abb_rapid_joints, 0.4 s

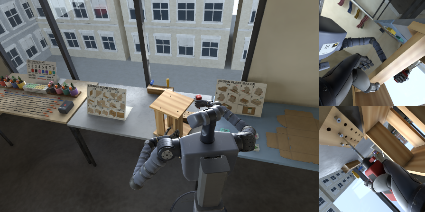R joints 45 29 -45 84 76 -27 -127, 719 -79 1007, 98 18 -8, -20 94 -28, 0, tips 24 33 125, 21 47 113, 6 33 95, -8 32 95, -26 44 104. L joints -15 39 -4 113 -41 59 -15, 408 151 986, 76 -60 25, 62 79 0, 56, tips 15 -12 124, 21 -83 126, 4 -83 125, -13 -83 121, -27 -85 109. Torso joints 717. Base. Camera -663 232 2225, 74 1 -67, -6 -100 -8
T_ROB_R: MoveAbsJ [45.4,29.2,-45.4,83.9,75.7,-26.9,-126.7], vmax, fine, tool0;
T_ROB_R: g_MoveTo 0.0;
T_ROB_R: Set_thumb [23.8,33.4,124.6];
T_ROB_R: Set_index [20.6,46.9,112.5];
T_ROB_R: Set_middle [5.5,33.0,94.6];
T_ROB_R: Set_ring [-7.9,32.1,94.5];
T_ROB_R: Set_little [-26.2,43.5,104.0];
T_ROB_L: MoveAbsJ [-15.5,39.0,-3.7,113.2,-41.3,59.4,-14.9], vmax, fine, tool0;
T_ROB_L: g_MoveTo 56.0;
T_ROB_L: Set_thumb [14.9,-11.6,124.3];
T_ROB_L: Set_index [21.4,-82.5,125.5];
T_ROB_L: Set_middle [3.6,-82.6,125.0];
T_ROB_L: Set_ring [-12.8,-83.0,121.2];
T_ROB_L: Set_little [-27.3,-84.8,108.9];
Set_torso [717.4];
Set_base [0.0,0.0,0.0];

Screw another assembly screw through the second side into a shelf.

T_ROB_R: MoveAbsJ [44.8,28.8,-45.7,82.4,77.6,-26.2,-129.2], vmax, fine, tool0;
T_ROB_R: Set_thumb [20.2,53.7,119.3];
T_ROB_R: Set_index [19.4,32.9,104.2];
T_ROB_R: Set_middle [6.1,26.0,77.7];
T_ROB_R: Set_ring [-5.9,25.0,84.7];
T_ROB_R: Set_little [-16.8,35.7,98.3];
T_ROB_L: MoveAbsJ [-5.5,37.3,-10.5,111.0,-44.7,54.9,-10.3], vmax, fine, tool0;
T_ROB_L: g_MoveTo 56.2;
